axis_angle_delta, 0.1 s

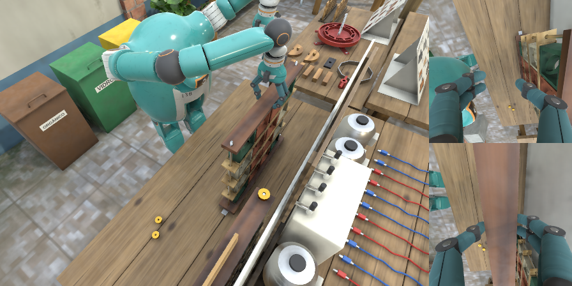R 492 49 463, 3 1 -100, 98 22 3, 48, tips 0 -32 145, 12 33 146, -12 33 146. L 309 205 488, -4 -7 -100, 100 -7 -3, 50, tips 0 35 145, 12 -33 146, -12 -33 146. Base. Camera 839 -498 1049, -46 40 -80, 68 73 -3

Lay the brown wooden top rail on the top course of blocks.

right position: -0.1 0.0 0.0; gripper: 3.4; thumb: 0.0 0.0 0.1; index: 0.0 -0.1 0.0; middle: 0.0 -0.1 0.0
left position: 0.0 0.0 0.0; gripper: 5.1; thumb: 0.0 0.0 0.0; index: 0.0 0.0 0.0; middle: 0.0 0.0 0.0
base: 0.0 0.0 0.0
